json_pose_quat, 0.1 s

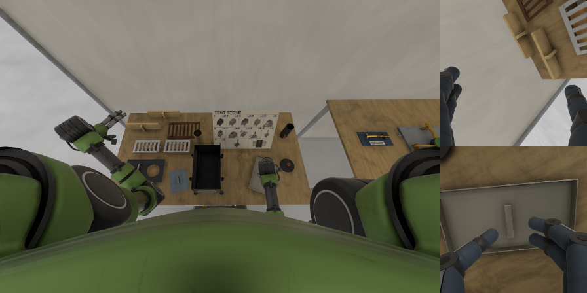R 326 -278 82, -10 -12 -99, -94 32 5, 38, tips 0 -28 146, 12 27 146, -12 27 146. L 488 518 374, 76 -11 -64, -48 56 -67, 126, tips 0 75 145, 12 -74 147, -12 -74 147. Base. Head 0 66. Camera 91 1 1004, 41 0 -91, 0 -100 0
{"right": {"position": [0.326, -0.278, 0.082], "rotation": [0.074, 0.581, -0.810, 0.020], "gripper": 0.038, "thumb": [0.000, -0.028, 0.146], "index": [0.012, 0.027, 0.146], "middle": [-0.012, 0.027, 0.146]}, "left": {"position": [0.488, 0.518, 0.374], "rotation": [0.351, -0.402, 0.811, -0.239], "gripper": 0.126, "thumb": [0.000, 0.075, 0.145], "index": [0.012, -0.074, 0.147], "middle": [-0.012, -0.074, 0.147]}, "base": [0.000, 0.000, 0.000], "head": [0.001, 1.149]}

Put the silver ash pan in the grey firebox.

{"right": {"position": [0.325, -0.277, 0.059]}, "left": {"position": [0.488, 0.518, 0.351]}}
